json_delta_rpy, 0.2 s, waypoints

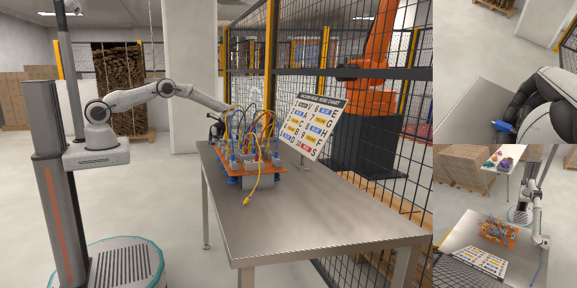R 710 223 877, -28 4 -96, 15 99 0, 7, tips 25 46 154, 26 86 156, 9 61 105, -14 57 94, -30 56 84. Base. Camera 205 -1385 1368, 31 91 -28, 95 -32 -1

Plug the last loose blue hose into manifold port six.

{"arm": {"position": {"x": -0.9, "y": -0.3, "z": -1.9}, "rotation": {"roll": 0.0, "pitch": 0.2, "yaw": -0.1}, "grip": 0.02, "thumb": {"thumb_x": 0.0, "thumb_y": 3.0, "thumb_z": 0.0}, "index": {"index_x": -0.2, "index_y": -3.2, "index_z": 0.0}, "middle": {"middle_x": -0.2, "middle_y": 0.2, "middle_z": -0.3}, "ring": {"ring_x": -0.2, "ring_y": 0.6, "ring_z": -0.2}, "little": {"little_x": 0.4, "little_y": 0.2, "little_z": -0.7}}}
